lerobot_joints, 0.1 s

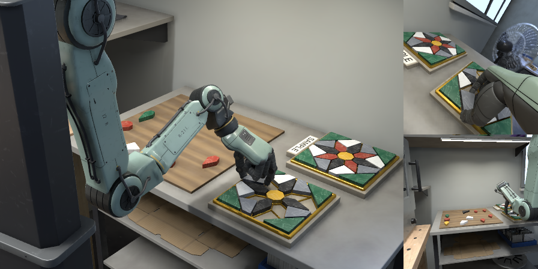R joints 10 3 111 -35 -95 74, 516 -191 43, 17 0 -99, -1 -100 0, 32, tips 19 21 149, 19 90 150, 8 54 76, -13 51 68. Torso joints 735. Base. Camera -633 -633 821, 78 41 -47, 47 -88 1
{"j1.pos": 10.2, "j2.pos": 2.5, "j3.pos": 111.0, "j4.pos": -34.8, "j5.pos": -95.5, "j6.pos": 74.3, "grip.pos": 27, "thumb_x.pos": 19.4, "thumb_y.pos": 20.9, "thumb_z.pos": 148.8, "index_x.pos": 19.5, "index_y.pos": 89.5, "index_z.pos": 150.3, "middle_x.pos": 8.2, "middle_y.pos": 53.6, "middle_z.pos": 75.8, "ring_x.pos": -13.4, "ring_y.pos": 51.3, "ring_z.pos": 67.7, "t1.pos": 735.0, "forward.pos": 0.0, "left.pos": 0.0, "turn_left.pos": 0.0}

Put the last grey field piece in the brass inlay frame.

{"j1.pos": 10.2, "j2.pos": 2.5, "j3.pos": 111.0, "j4.pos": -34.9, "j5.pos": -95.5, "j6.pos": 74.3, "grip.pos": 28, "thumb_x.pos": 19.3, "thumb_y.pos": 20.0, "thumb_z.pos": 148.8, "index_x.pos": 19.5, "index_y.pos": 90.4, "index_z.pos": 150.3, "middle_x.pos": 8.1, "middle_y.pos": 53.5, "middle_z.pos": 76.4, "ring_x.pos": -13.3, "ring_y.pos": 51.3, "ring_z.pos": 67.7, "t1.pos": 735.0, "forward.pos": -0.1, "left.pos": 0.0, "turn_left.pos": 0.0}
